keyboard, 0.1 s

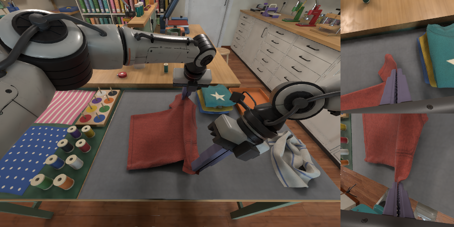R 77 357 142, -53 84 -11, 85 53 -2, 3. L 66 359 457, -6 91 41, 100 5 2, 3. Base. Head 0 46. Camera 1257, 0 72 70, 100 0 0

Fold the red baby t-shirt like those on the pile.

R> d4 f1 x3 L> d4 f1 x3
